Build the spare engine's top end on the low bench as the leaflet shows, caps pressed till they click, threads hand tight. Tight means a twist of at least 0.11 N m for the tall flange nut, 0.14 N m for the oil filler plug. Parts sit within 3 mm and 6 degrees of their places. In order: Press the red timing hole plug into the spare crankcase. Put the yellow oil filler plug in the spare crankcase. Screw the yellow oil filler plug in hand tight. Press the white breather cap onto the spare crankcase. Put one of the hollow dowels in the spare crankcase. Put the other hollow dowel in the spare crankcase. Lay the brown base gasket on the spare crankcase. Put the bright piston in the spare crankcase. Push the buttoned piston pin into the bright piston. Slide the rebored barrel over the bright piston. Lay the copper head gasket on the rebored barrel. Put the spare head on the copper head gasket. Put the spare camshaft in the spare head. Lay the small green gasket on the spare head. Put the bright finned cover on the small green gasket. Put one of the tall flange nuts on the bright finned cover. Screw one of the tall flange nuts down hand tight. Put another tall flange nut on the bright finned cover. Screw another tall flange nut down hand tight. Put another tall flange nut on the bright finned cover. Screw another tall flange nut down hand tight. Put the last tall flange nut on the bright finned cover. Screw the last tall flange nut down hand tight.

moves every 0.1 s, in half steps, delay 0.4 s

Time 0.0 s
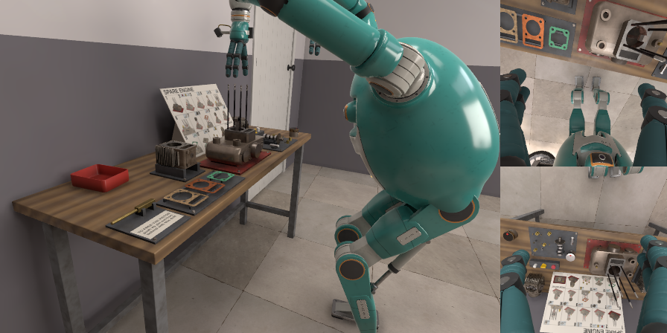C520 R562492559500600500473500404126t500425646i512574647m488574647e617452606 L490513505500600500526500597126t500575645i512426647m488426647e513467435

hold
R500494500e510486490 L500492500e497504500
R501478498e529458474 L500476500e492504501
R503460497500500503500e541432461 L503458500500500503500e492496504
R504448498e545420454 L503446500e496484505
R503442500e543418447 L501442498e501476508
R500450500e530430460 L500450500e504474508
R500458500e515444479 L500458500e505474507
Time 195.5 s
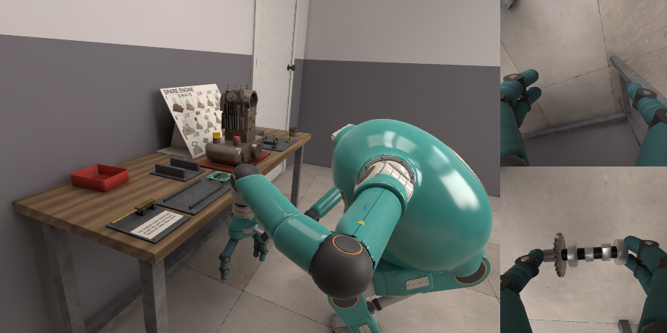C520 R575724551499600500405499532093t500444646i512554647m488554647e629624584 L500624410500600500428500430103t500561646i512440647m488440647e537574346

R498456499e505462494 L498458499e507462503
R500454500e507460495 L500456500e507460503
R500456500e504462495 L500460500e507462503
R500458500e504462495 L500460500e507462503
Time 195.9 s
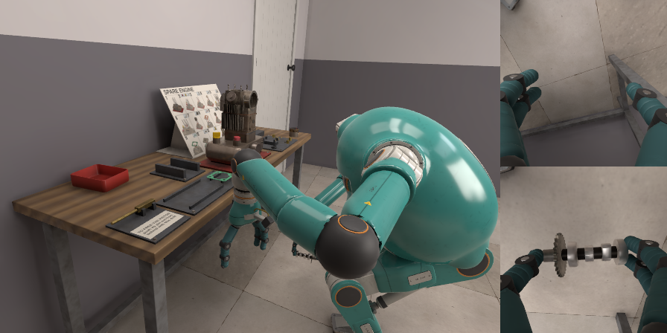C520 R575716551499600499405499532093t500444646i512554647m488554647e630618583 L500616410499600500428499430103t500561646i512440647m488440647e538568347

R500456500e504462495 L500458500e507460503
R500456500e505462497 L500458500e506460502
R500458500e505464497 L500460500e506464502
R500460500e505464497 L500462500e505464504
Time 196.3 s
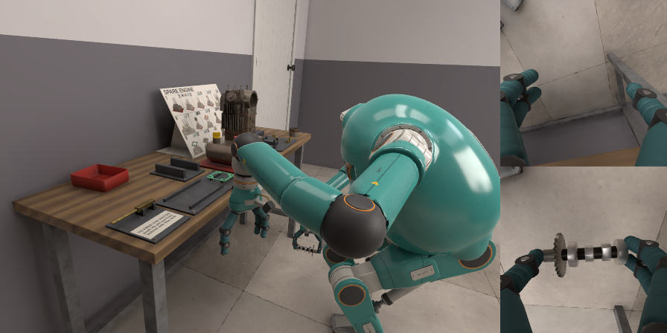C520 R575707551499600499405499532093t500444646i512554647m488554647e631610582 L499607410499600500428499430103t500561646i512440647m488440647e540560348

R500458500e504464495 L500460500e505464504
R500460500e504464495 L500462500e505464504
R500460500e504464495 L500462500e506462502
R500456500e504462498 L500458500e503460503
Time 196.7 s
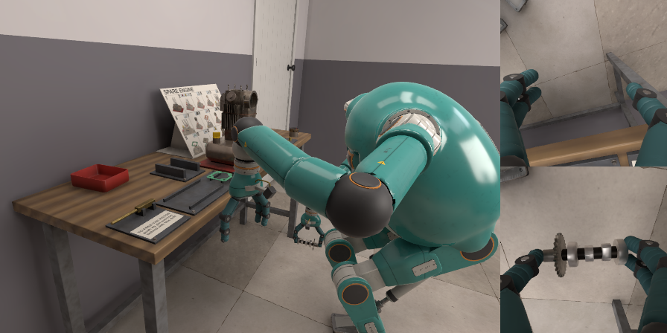C520 R575697551499600499405499532093t500444646i512554647m488554647e632600581 L499597410499600499428499430103t500561646i512440647m488440647e541549349

R500456500e504462498 L499458502e503462503
R500456500e504462498 L499458502e503462503
R500458500e504464495 L498460499e503462503
R500456500e504464498 L498460499e504462501
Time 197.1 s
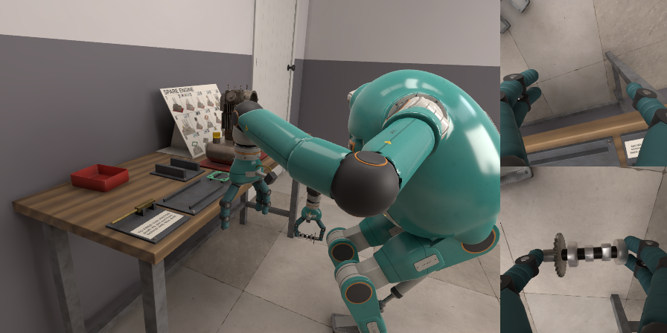C520 R575688551499600499405499532093t500444646i512554647m488554647e633592580 L500589410499600499428499430103t500561646i512440647m488440647e542541350

R500458500e504464498 L500462500e504464501
R498458499e503464497 L500460500e503462503
R498454499e504462498 L500456500e503460503
R500454500e504462498 L500456500e503460503
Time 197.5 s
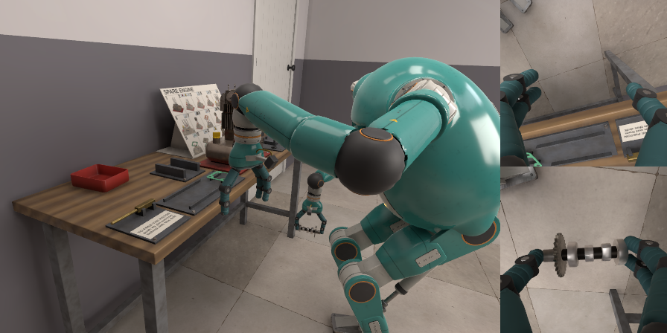C520 R575679551499600499405499532093t500444646i512554647m488554647e634584579 L499580410499600500428499430103t500561646i512440647m488440647e542533350

R499454502e505462497 L500456500e503460503
R500456500e504462495 L500456500e504460501
R500458500e504462495 L500458500e506458502
R500456500e504462495 L500458500e506458502
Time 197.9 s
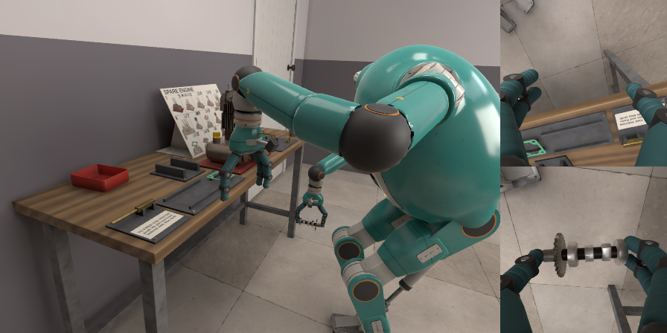C520 R575670551499600499405499532093t500444646i512554647m488554647e635576579 L499571410499600500428499430103t500561646i512440647m488440647e543525351

R500456500e504462495 L500458500e506458502
R500456500e505460494 L500458500e506458502
R503460500e503462493 L500462500e507460503
R501464498e502464491 L500468500e509462505
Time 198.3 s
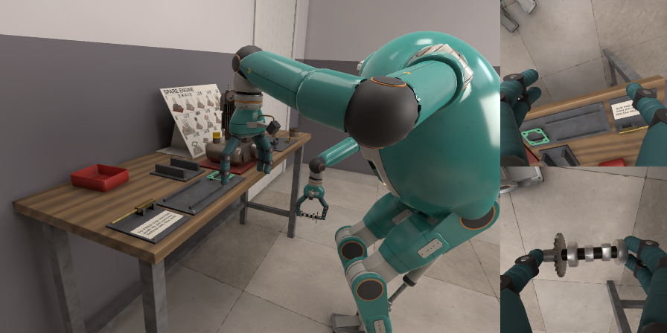C520 R575662551499600499405499532093t500444646i512554647m488554647e636570578 L499563410499600499428499430103t500561646i512440647m488440647e543518351

R503472500e502468488 L501476498e510466503
R503480500e503478490 L501482498e507476503
R506486499501500498500e503488493 L503490500501500498500e503488503
Re504496495 L502498501
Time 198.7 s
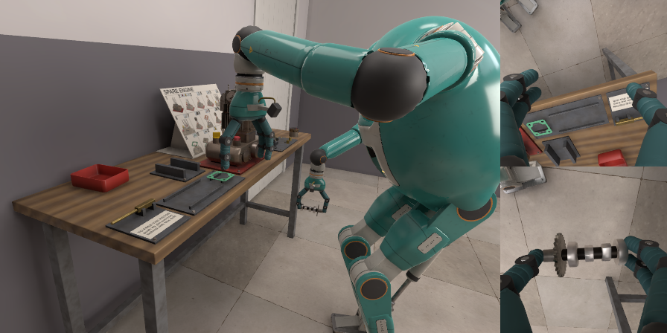C520 R575653551499600500405499532093t500444646i512554647m488554647e637560576 L499554410499600500428499430103t500561646i512440647m488440647e545507352

R500496500 L500498500
hold
R500496500
hold
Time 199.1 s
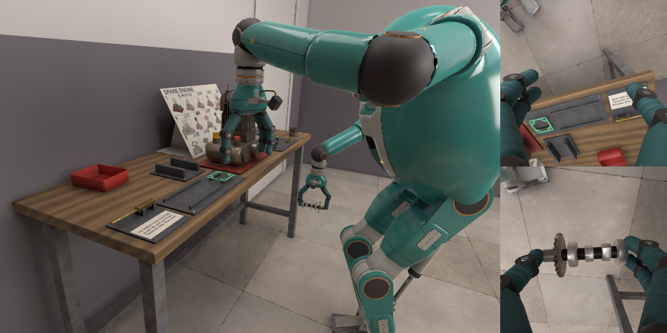C520 R576651551500600500405500532093t500444646i512554647m488554647e637557575 L500552410500600500428500430103t500561646i512440647m488440647e546504353

hold
B500499494
B501497480
B502495463
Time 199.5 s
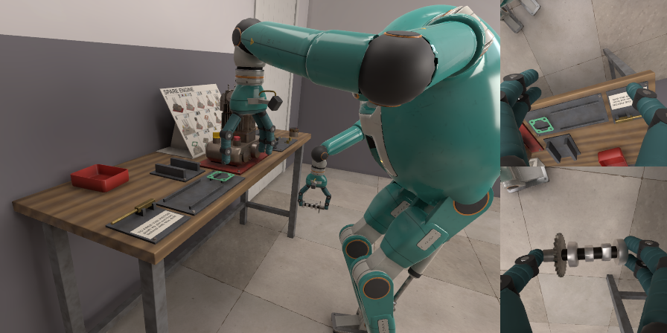C520 R576651551500600500405500532093t500444646i512554647m488554647e638557574 L500552410500600500428500430103t500561646i512440647m488440647e546504353

B502494448
B502492439
B502491434
B502492435
